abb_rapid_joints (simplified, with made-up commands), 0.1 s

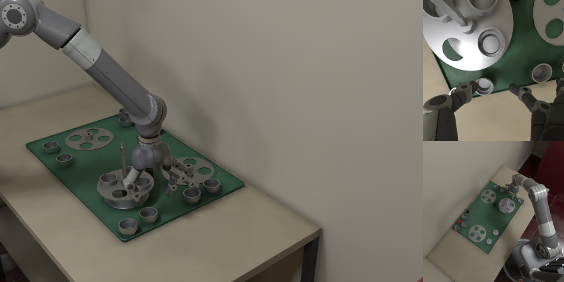R joints 4 52 -7 85 -2 51 -43, 682 -77 83, 1 4 -100, 97 24 2, 65, tips 0 -45 176, 30 124 157, 0 43 178, -30 125 157. Torso joints 841. Base. Camera 653 -1401 999, 13 86 -49, 99 -15 0
MoveAbsJ [3.7,51.6,-6.6,85.2,-2.2,51.0,-43.1], v10, fine, tool0;
g_MoveTo 65.5;
Set_thumb [0.0,-45.4,175.6];
Set_index [30.3,124.0,157.2];
Set_middle [0.0,43.4,178.1];
Set_ring [-30.3,124.5,157.2];
Set_torso [841.2];
Set_base [0.0,0.0,0.0];

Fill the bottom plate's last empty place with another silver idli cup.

MoveAbsJ [2.1,51.0,-10.3,88.4,1.7,47.5,-37.5], v150, fine, tool0;
g_MoveTo 66.5;
Set_thumb [0.0,-46.2,175.6];
Set_index [30.3,124.0,157.6];
Set_middle [0.0,43.8,178.2];
Set_ring [-30.3,124.4,157.5];
Set_torso [842.3];
